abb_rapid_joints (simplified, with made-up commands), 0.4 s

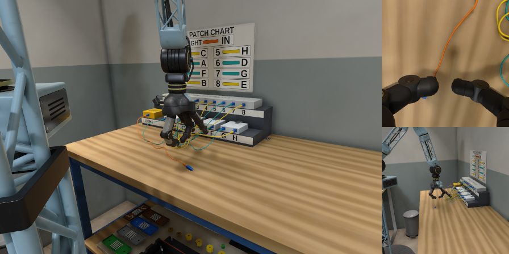R joints 63 40 15 126 -29 17 24, 397 -383 68, 3 1 -100, 69 -72 1, 16, tips 0 -21 158, 30 123 159, 0 18 160, -30 124 157. Torso joints 596. Base. Camera -366 -271 347, 94 -19 -28, -21 -98 -4
MoveAbsJ [62.6,39.7,15.0,126.2,-29.1,16.5,23.6], v10, fine, tool0;
g_MoveTo 16.2;
Set_thumb [0.0,-21.2,158.1];
Set_index [30.3,123.1,158.5];
Set_middle [0.0,18.4,160.0];
Set_ring [-30.3,124.4,157.3];
Set_torso [595.8];
Set_base [0.0,0.0,0.0];

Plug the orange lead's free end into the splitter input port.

MoveAbsJ [63.3,39.2,9.3,128.8,-24.5,14.0,35.1], v200, fine, tool0;
g_MoveTo 16.7;
Set_thumb [0.0,-21.7,158.3];
Set_index [30.3,125.1,156.6];
Set_middle [0.0,19.2,159.8];
Set_ring [-30.3,124.3,157.8];
Set_base [0.1,0.0,0.0];
